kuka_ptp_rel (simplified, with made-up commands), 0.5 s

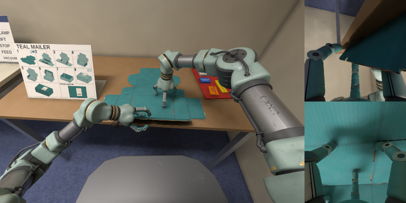R joints 95 8 -120 57 -92 82 -32, 614 -75 817, -1 0 -100, -61 -80 1, 98, tips 0 -57 147, 50 30 147, -49 27 147. L joints 33 35 -41 123 -139 75 84, 454 28 851, 30 -75 -59, 75 57 -33, 42, tips 0 23 147, 37 -21 147, -18 -11 146. Torso joints 305. Base. Head -1 47. Camera 102 2 1340, 68 -1 -73, -1 -100 0

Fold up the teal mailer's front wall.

R: GRIP(99.8)
R: SET_index({index_x -1.1, index_y -1.7, index_z -0.3})
R: SET_middle({middle_x -0.6, middle_y 1.2, middle_z -0.7})
L: PTP_REL {A1 -0.10, A2 0.07, A3 0.05, A4 -0.06, A5 0.11, A6 -0.12, A7 -0.12}
L: GRIP(23.5)
L: SET_thumb({thumb_x 0.0, thumb_y -4.8, thumb_z -2.4})
L: SET_index({index_x -16.7, index_y 9.5, index_z -2.9})
L: SET_middle({middle_x 5.4, middle_y 3.5, middle_z -2.5})
